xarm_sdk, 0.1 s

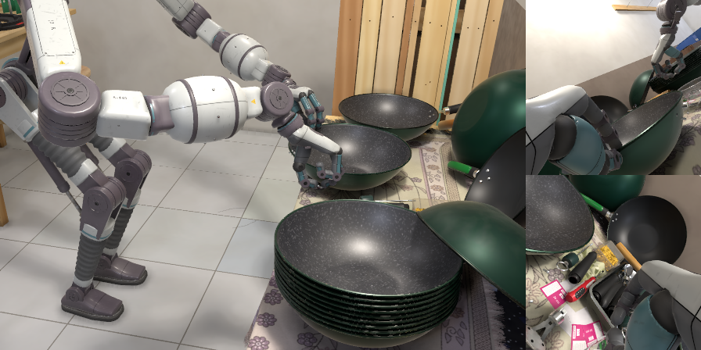R 792 -260 683, 12 -21 -97, 94 35 4, 0, tips 24 42 133, 27 70 136, 8 55 84. L 699 195 656, 49 -46 -74, -54 51 -67, 0, tips 22 -54 151, 29 -71 153, 6 -73 154. Base. Camera 923 -1478 1347, -20 87 -46, 97 23 2
right.set_servo_cartesian([792.5, -260.1, 682.6, 177.7, 14.1, 110.0])
right.set_gripper_position(0)
right.move_thumb(24.4, 42.0, 133.2)
right.move_index(27.1, 69.7, 136.0)
right.move_middle(8.5, 54.8, 84.2)
left.set_servo_cartesian([698.6, 195.0, 656.2, -137.7, -0.1, -133.5])
left.set_gripper_position(0)
left.move_thumb(22.0, -54.1, 151.4)
left.move_index(29.5, -71.2, 153.5)
left.move_middle(5.6, -72.5, 153.6)
base.move(0.0, 0.0, 0.0)

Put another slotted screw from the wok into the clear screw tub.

right.set_servo_cartesian([790.6, -303.1, 656.9, 178.5, 17.5, 115.3])
right.move_thumb(24.4, 43.3, 133.0)
right.move_index(28.0, 66.0, 134.1)
right.move_middle(8.5, 55.1, 84.0)
left.set_servo_cartesian([698.7, 194.7, 656.0, -137.6, -0.1, -133.6])
left.move_thumb(24.0, -70.0, 145.2)
left.move_index(29.8, -55.3, 146.5)
left.move_middle(6.4, -67.2, 151.4)
base.move(-0.1, 0.0, 0.0)
